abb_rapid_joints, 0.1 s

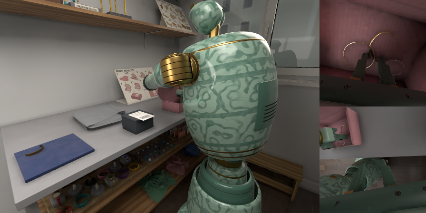R joints 128 101 -94 124 150 -109 48, 375 -382 188, 14 41 -90, 26 -89 -36, 30. L joints 89 -11 -86 80 111 -115 140, 430 -133 18, 0 0 -100, 21 -98 0, 24. Torso joints 201. Base. Camera -297 627 338, 76 -58 -30, -61 -79 -2
T_ROB_R: MoveAbsJ [128.4,101.0,-94.5,124.1,150.3,-108.8,48.5], vmax, fine, tool0;
T_ROB_R: g_MoveTo 30.4;
T_ROB_L: MoveAbsJ [88.6,-10.8,-86.4,80.1,111.3,-114.9,140.3], vmax, fine, tool0;
T_ROB_L: g_MoveTo 24.4;
Set_torso [201.2];
Set_base [0.0,0.0,0.0];

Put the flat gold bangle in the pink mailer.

T_ROB_L: MoveAbsJ [90.0,-10.9,-86.0,80.4,113.0,-115.6,140.9], vmax, fine, tool0;
Set_base [0.0,0.1,0.0];
